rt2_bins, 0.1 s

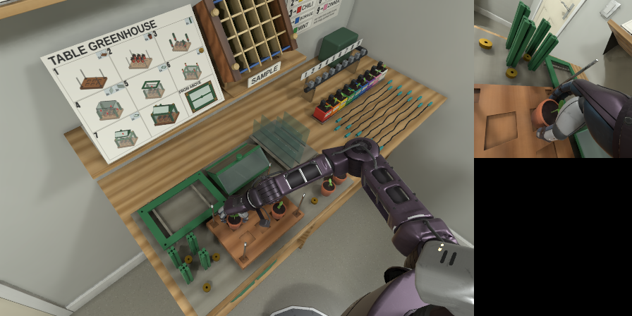R 505 -11 71, 1 0 -100, 71 71 0, 51, tips 12 5 104, 20 69 105, 5 69 105, -8 35 47, -18 35 42. Base. Camera 202 249 926, 45 -40 -80, -65 -76 2

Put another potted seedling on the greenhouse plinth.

0 128 128 131 128 128 128 75 128 126 128 128 132 128 128 132 128 128 128 130 128 127 130 128 128 128
